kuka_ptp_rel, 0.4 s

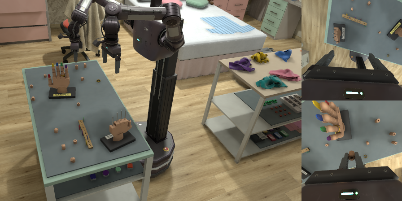R joints 124 36 -123 97 -75 24 -4, 511 -202 1091, 1 0 -100, -49 -87 0, 20. L joints 147 24 -140 80 -84 52 126, 526 246 1266, 0 0 -100, 0 -100 0, 110. Torso joints 797. Base. Camera 1194 1315 1978, -54 -60 -59, -78 61 10

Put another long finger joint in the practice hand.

R: PTP_REL {A1 0.87, A2 -0.56, A3 0.55, A4 0.96, A5 -0.35, A6 0.70, A7 1.40}
R: GRIP(0.0)
L: PTP_REL {A1 -0.01, A2 0.24, A3 0.07, A4 0.26, A5 0.13, A6 -0.20, A7 0.18}
SET_torso({t1 1.1})
